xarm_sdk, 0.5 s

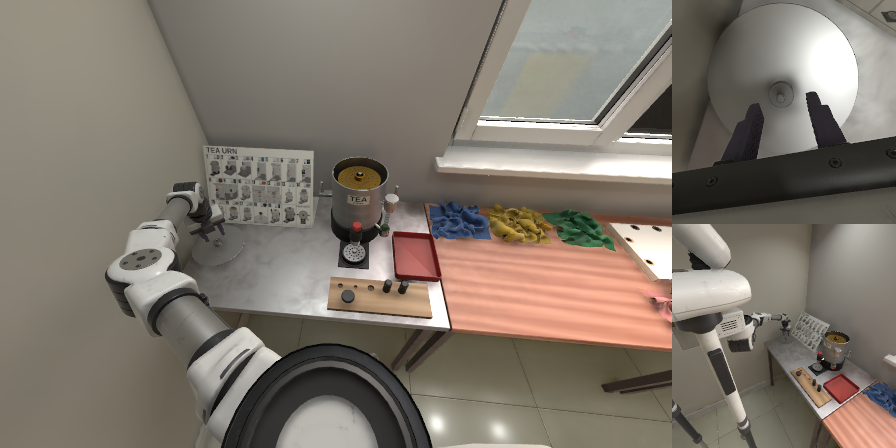R 834 385 69, 14 8 -99, 50 -87 0, 45. Base. Camera 248 -6 744, 67 -5 -74, -8 -100 0
arm.set_servo_cartesian([833.9, 385.2, 69.5, 179.8, -9.3, 29.9])
arm.set_gripper_position(348)
base.move(0.0, 0.0, 0.0)

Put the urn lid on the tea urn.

arm.set_servo_cartesian([835.3, 391.0, 55.5, 179.9, -9.9, 30.2])
